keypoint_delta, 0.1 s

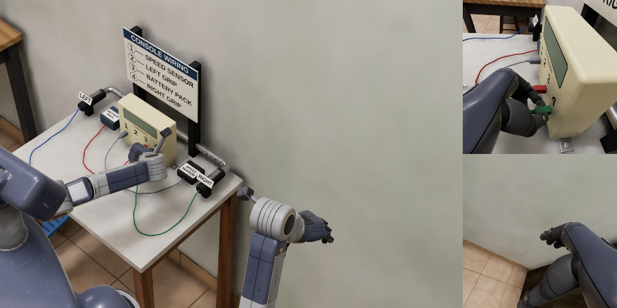R 189 1237 901, 0 100 0, 73 0 68, 96, tips 15 -12 123, 21 106 124, 4 106 125, -13 107 122, -28 104 102. L -178 1599 1501, 34 75 57, 86 0 -51, 0, tips 13 -39 123, 16 -60 125, 7 -45 63, -10 -43 56, -22 -42 51. Base. Camera 1662, 3 73 69, 100 -4 0

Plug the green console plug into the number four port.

R501500501 L504500505507499496500499501t511470485i507533483m500500500r500500500l500500500 B500500500
